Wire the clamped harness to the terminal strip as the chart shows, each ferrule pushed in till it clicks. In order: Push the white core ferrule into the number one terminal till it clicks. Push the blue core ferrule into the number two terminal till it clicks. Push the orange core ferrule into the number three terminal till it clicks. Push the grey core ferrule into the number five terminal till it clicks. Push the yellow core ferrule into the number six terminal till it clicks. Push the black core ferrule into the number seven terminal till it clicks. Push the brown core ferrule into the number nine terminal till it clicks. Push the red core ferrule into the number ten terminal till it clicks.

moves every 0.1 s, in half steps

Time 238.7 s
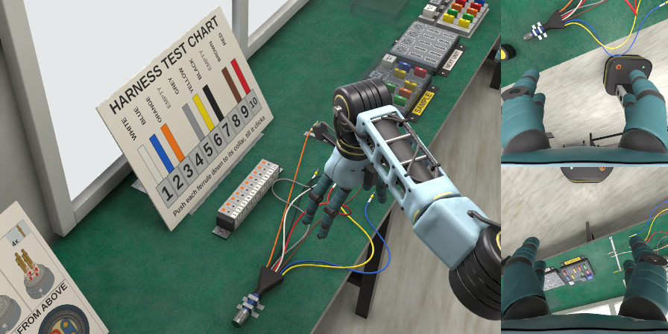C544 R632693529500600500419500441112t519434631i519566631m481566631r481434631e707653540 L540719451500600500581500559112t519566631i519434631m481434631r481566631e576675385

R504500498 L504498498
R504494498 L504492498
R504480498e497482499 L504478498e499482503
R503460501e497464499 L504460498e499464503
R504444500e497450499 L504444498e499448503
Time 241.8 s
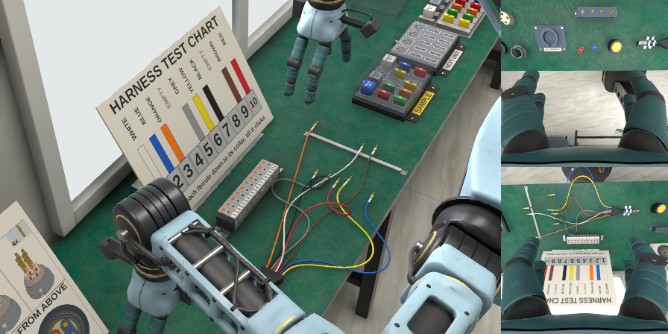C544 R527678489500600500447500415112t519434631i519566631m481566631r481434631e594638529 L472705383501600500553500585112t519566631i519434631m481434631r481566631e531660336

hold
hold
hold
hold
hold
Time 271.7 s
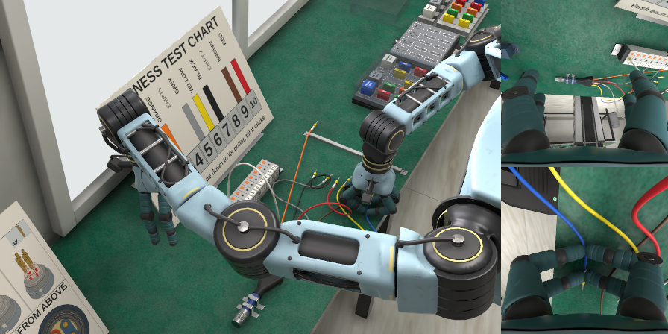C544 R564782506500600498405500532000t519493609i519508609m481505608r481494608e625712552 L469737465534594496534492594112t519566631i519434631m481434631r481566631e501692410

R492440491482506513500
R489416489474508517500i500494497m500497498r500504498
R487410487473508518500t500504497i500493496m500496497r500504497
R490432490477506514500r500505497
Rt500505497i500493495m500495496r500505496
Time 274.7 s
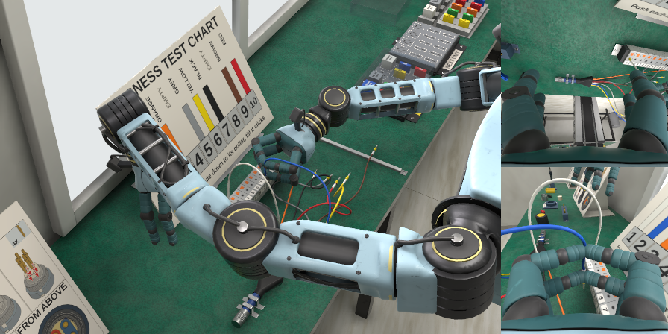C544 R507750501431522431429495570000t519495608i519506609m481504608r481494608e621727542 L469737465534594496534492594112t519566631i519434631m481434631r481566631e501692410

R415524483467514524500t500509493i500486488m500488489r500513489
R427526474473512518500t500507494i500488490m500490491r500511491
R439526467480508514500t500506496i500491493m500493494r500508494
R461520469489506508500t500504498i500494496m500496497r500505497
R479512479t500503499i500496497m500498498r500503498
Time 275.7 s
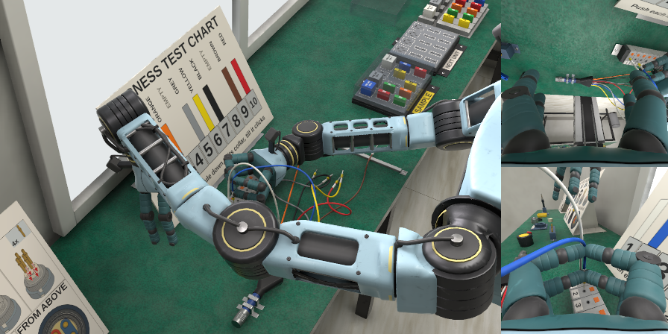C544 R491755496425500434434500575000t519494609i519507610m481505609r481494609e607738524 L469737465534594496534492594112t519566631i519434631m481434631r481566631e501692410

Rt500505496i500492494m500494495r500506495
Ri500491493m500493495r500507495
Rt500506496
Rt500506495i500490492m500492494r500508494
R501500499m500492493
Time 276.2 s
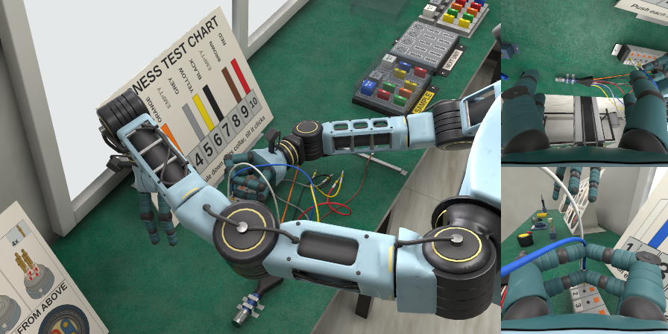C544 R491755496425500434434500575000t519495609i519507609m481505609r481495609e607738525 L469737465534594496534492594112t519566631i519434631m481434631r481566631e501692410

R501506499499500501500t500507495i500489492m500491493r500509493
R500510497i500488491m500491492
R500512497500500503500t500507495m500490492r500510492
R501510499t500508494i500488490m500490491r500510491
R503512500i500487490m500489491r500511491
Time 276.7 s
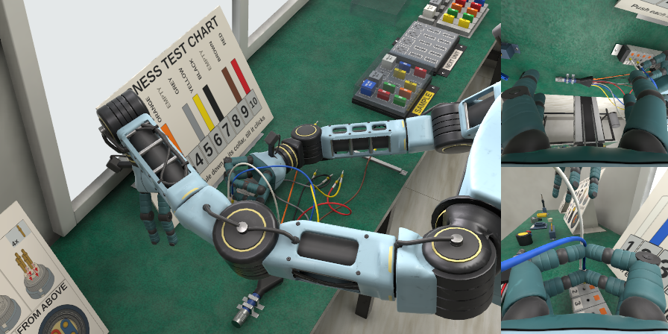C544 R491757495425499434434499575000t519495609i519507609m481505609r481495608e606738523 L469737465534594496534492594112t519566631i519434631m481434631r481566631e501692410

R503510500t500508493i500487489m500489490r500511490
Ri500486489m500488490r500512490
Rt500509493i500486488m500488489r500512489
Ri500485487m500487488
Rt500510492r500513488
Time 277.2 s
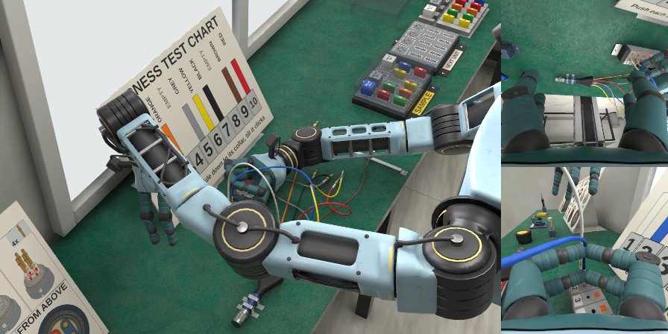C544 R491758495425499434434499575000t519495609i519506609m481505609r481495608e606738522 L469737465534594496534492594112t519566631i519434631m481434631r481566631e501692410

Ri500484486m500486487r500514487
R501500499
R503506500499500499500t500510491i500483485m500485486r500515486
R504512499t500511491
R504520499500500497500t500511490i500483484m500485485r500515485
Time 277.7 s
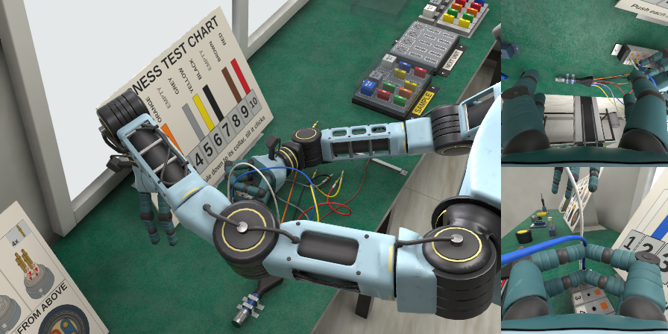C544 R491760495425499434434500575000t519495609i519506609m481505609r481495608e606739522 L469737465534594496534492594112t519566631i519434631m481434631r481566631e501692410

R504524499i500482483m500484484r500516484
R503522500t500512490
R503522500500500497500t500512489i500482482m500483483r500517483
Ri500481482
Ri500481481m500482482r500517482
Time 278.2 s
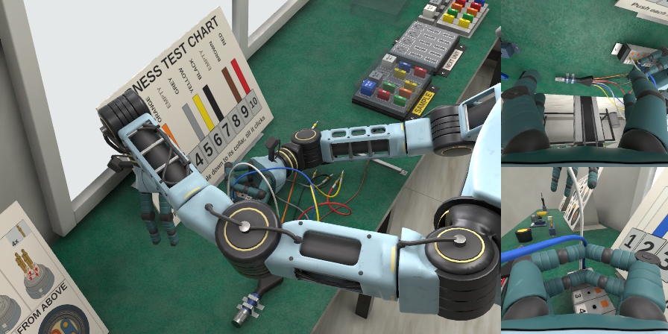C544 R491760495425499434434500575000t519495608i519506609m481505609r481495608e605738521 L469737465534594496534492594112t519566631i519434631m481434631r481566631e501692410

Rt500513488i500481480m500482481r500518481
Ri500480480
R503514500i500480479m500481480r500519480
R503502500t500514487m500481479e503496506
R504496499i500479478r500519479e506496509
Ri500479477m500480478r500520478
Rt500514486m500480477
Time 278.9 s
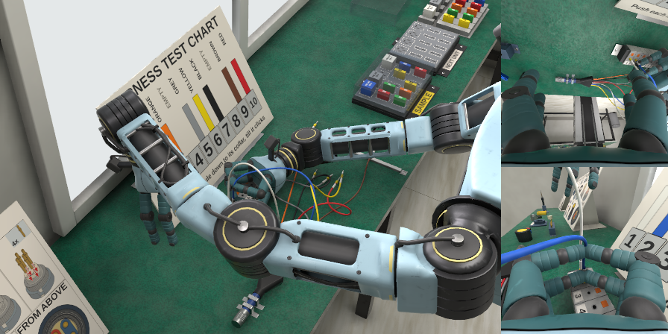C544 R491760495425500434434500575000t519495608i519506609m481505609r481495608e605738523 L469737465534594496534492594112t519566631i519434631m481434631r481566631e501692410

Rt500515486i500478476r500520477
Rt500515485m500479476r500521476
Ri500478475m500479475
hold
Rt500508492i500484485m500485485r500514485
R503498500t500492501i500503499m500504499r500496499
Rt500478506i500521505m500523505r500478505
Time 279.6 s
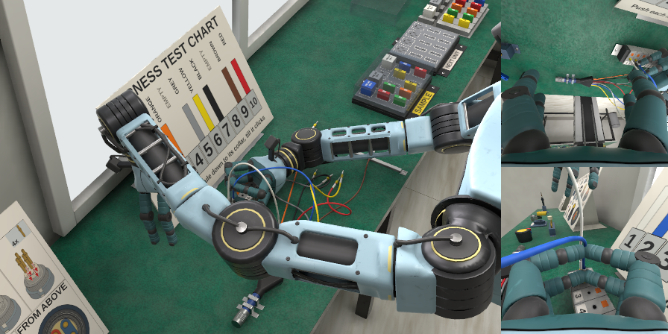C544 R491760495425500434434500575000t519493608i519506609m481505609r481495608e606738523 L469737465534594496534492594112t519566631i519434631m481434631r481566631e501692410

Rt500478507i500526506m500527506r500473506
R504500501t500478504m500523505r500478505
R504498504t500491501i500510502m500510502r500490502
R508498509t500498499m500503500
R513496513
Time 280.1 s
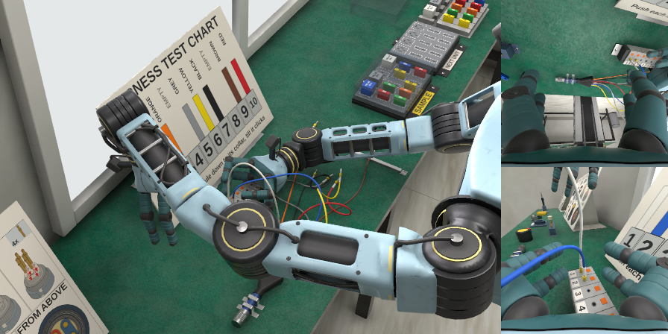C544 R491760496425500434434500575044t519469615i519530614m481530614r481470614e606738523 L469737465534594496534492594112t519566631i519434631m481434631r481566631e501691410

R517494517
R520494523
R523494528t500499501
R525494531
R534494540
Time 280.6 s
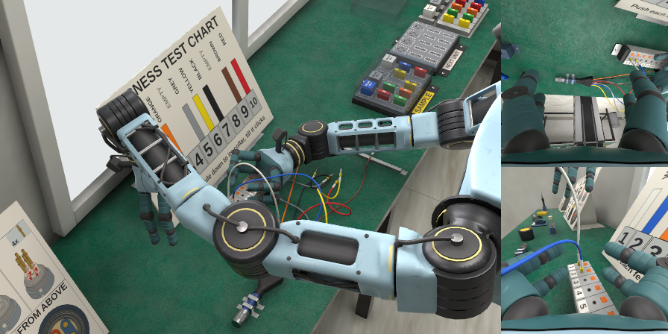C544 R495759501425500434434500575044t519469614i519530615m481530614r481470614e610738526 L469737465534594496534492594112t519566631i519434631m481434631r481566631e501691410

R541494550
R551492562
R558492572e539486534
R565492582503498497500
R566490587509496494500
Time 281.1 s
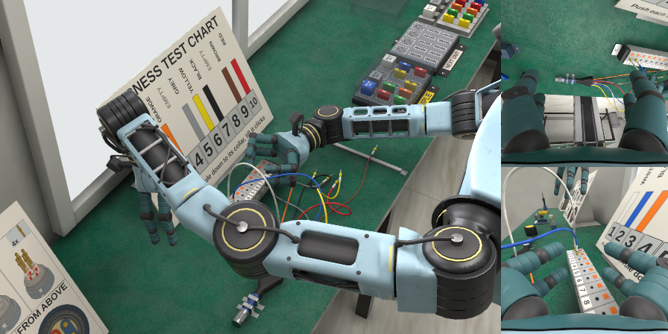C544 R505758514425501434434500575045t519469615i519530615m481530614r481470614e618736532 L469737465534594496534492594112t519566631i519434631m481434631r481566631e501692410

R565488591517494486500
R560484592526492477500
R558482592533490470500
R556482591535490468500
R555486589538490468500
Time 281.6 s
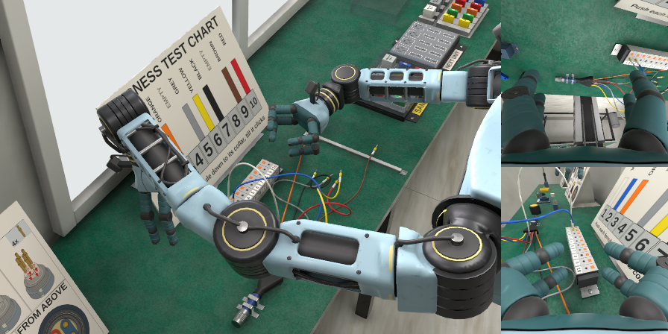C544 R517756533430523433430498572045t519469615i519530615m481530614r481470614e626725543 L469737465534594496534492594112t519566631i519434631m481434631r481566631e501692410

R553490585538490468500e508430548
R549498581538490468500
R548502577537490466500
R546508572537490466500
R544514569538490465500
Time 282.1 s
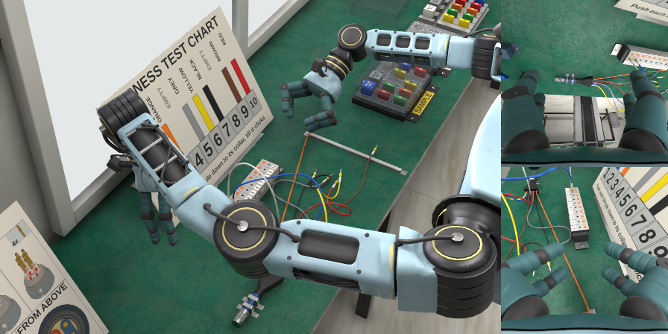C544 R527756549443555438425496566045t519469615i519530615m481530614r481470614e627713551 L469737465534594496534492594112t519566631i519434631m481434631r481566631e501691410

R541518567540490466500
R539522562540490466500
R538526561540490466500
R539528560538490465500
R539528560538490465500
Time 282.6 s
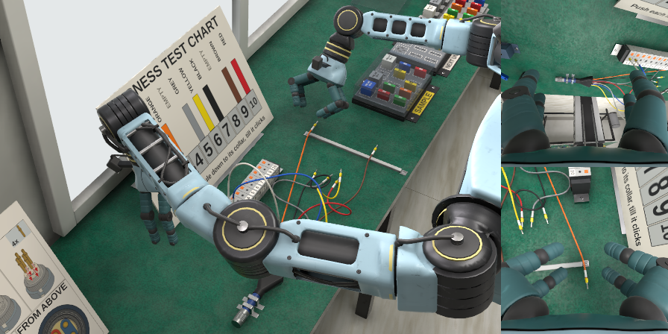C544 R536762563463580453420498560045t519469615i519530615m481530614r481470614e624707554 L469737465534594496534492594112t519566631i519434631m481434631r481566631e501691410

R538528558537490466500
R528520543528492475500
hold
R507502507509498494500
hold
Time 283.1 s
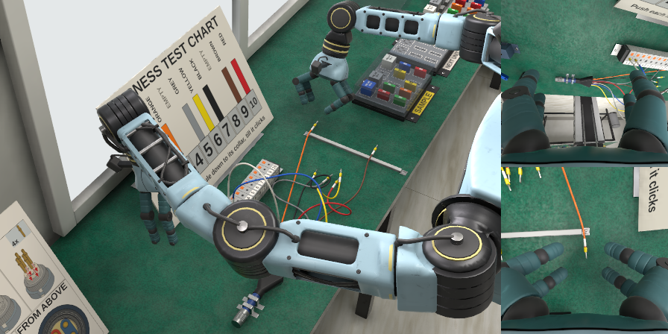C544 R541766572478592467417501556045t519469615i519530615m481530614r481470614e621705554 L469737465534594496534492594112t519566631i519434631m481434631r481566631e501691410

hold
hold
R497508492507496496500t500508495i500493495m500492495r500508495
R493516484516492493500t500509495i500491495m500491495r500509495
R492522480521490490500t500508496m500492496r500508496
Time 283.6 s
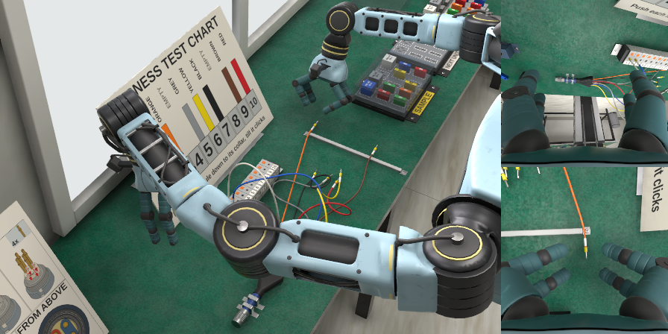C544 R541767571481593470416500554033t519476611i519525611m481525611r481475611e620705554 L469737465534594496534492594112t519566631i519434631m481434631r481566631e501691410

R490522479524488487500t500508498i500492498m500492498r500508498
R490522479524488487500i500494499r500506499
R489522480524488487500t500506499i500494499m500495499r500506499
R492524480524488487500t500505500i500494500m500495500r500506500
R492524480524488487500t500501500i500499499m500499500r500501499
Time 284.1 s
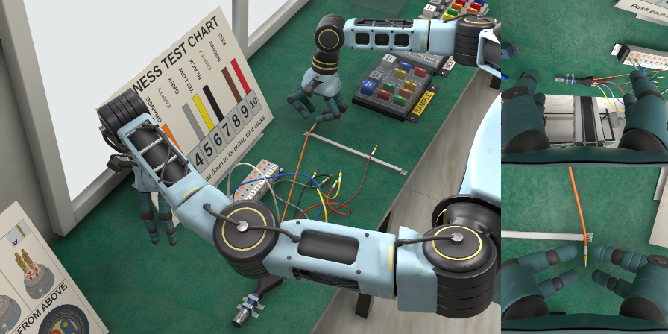C544 R539773568491598484412499547014t519485609i519516609m481516609r481485609e616706553 L469737465534594496534492594112t519566631i519434631m481434631r481566631e501691410

R492524480523490489500t500504497i500493495m500493496r500507495
R492526480520490489500t500501500i500498500m500497500r500502500e470502493
R492528483514492492500t500504498i500494497m500495497r500506497
R493532484t500506496i500491494m500491494r500509494
R494532486506498497500t500499501i500501502m500501502r500498502
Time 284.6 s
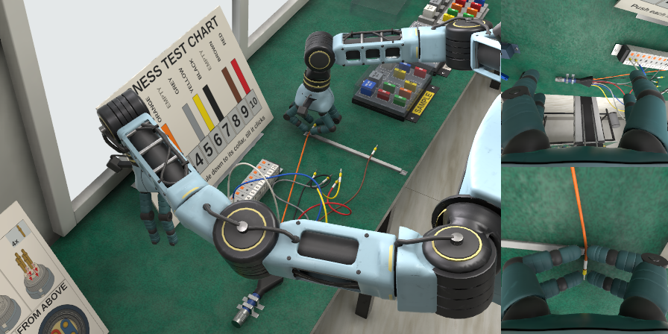C544 R538778565498600496409500541005t519489607i519510607m481511607r481490607e612707552 L469737465534594496534492594112t519566631i519434631m481434631r481566631e501691410

R497528489t500497503
R499518490m500505504
R500510494
hold
Ri500502501m500502502
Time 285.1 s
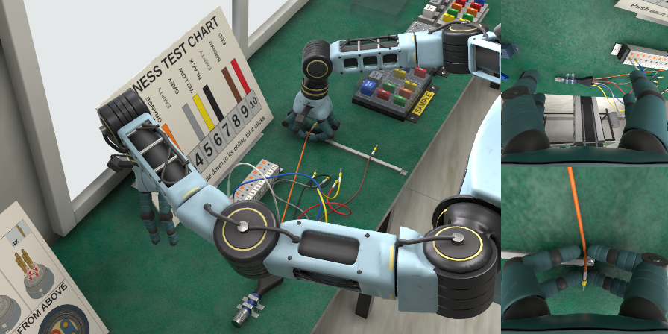C544 R537782564499600498409500541007t519488608i519511608m481511608r481489608e611709551 L469737465534594496534492594112t519566631i519434631m481434631r481566631e501691410

Rm500503502
Rt500499501r500497502
Rt500504501i500496501m500497502r500503502
hold
Rt500504500m500496501r500504501
Rt500505500i500495500m500496501r500504501
Rt500505500i500495500m500500501r500502501
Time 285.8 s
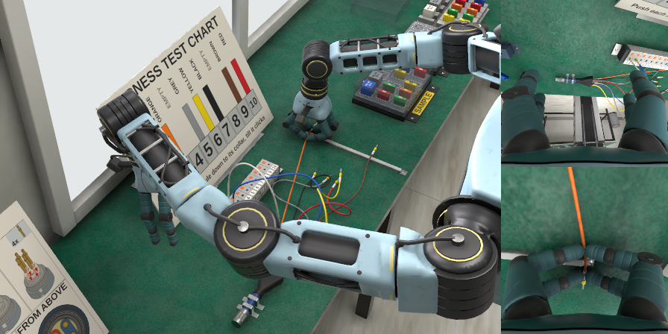C544 R537782563499600498409500541000t519493609i519508609m481508608r481492608e610709551 L469737465534594496534492594112t519566631i519434631m481434631r481566631e501691410

Rt500505500i500495500m500501501r500499501
Rt500503498i500495497m500496498r500504498
Rt500503497
hold
hold
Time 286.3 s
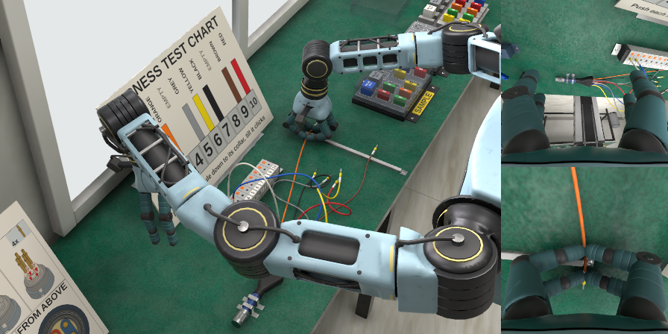C544 R537782563499600498409500541000t519493609i519507609m481507608r481494608e610709551 L469737465534594496534492594112t519566631i519434631m481434631r481566631e501691410

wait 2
R503504497
R503502497
R501484496494502503500
R499454490486504511500
R497424483477506517500
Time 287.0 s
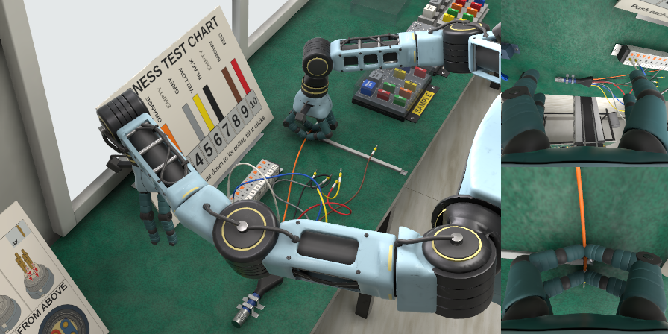C544 R536780563497600495409500542000t519493609i519507609m481506608r481494608e612708551 L469737465534594496534492594112t519566631i519434631m481434631r481566631e501691410

R497406480473506521500i500495497m500497498r500503498
R497418483476506518500t500504497i500494496r500504497
R499446490m500496497
Rt500505497i500493496m500495497r500505497
Rt500505496i500492495m500494496r500505496
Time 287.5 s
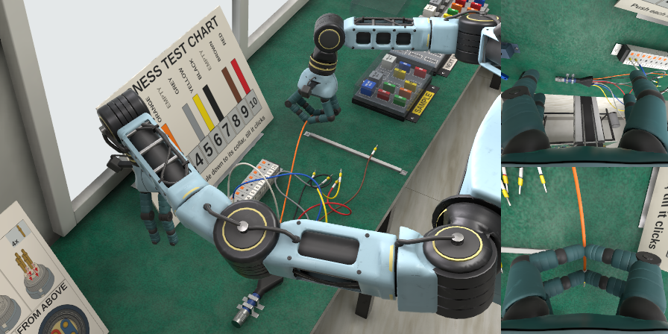C544 R536766560486597482411496545000t519493609i519507609m481506608r481494608e618705554 L469737465534594496534492594112t519566631i519434631m481434631r481566631e501691410

Rt500506496i500492494r500506496
Rm500493495r500507495
Rt500506495i500491493
Rt500507495i500490493m500492494r500508494
Ri500490492
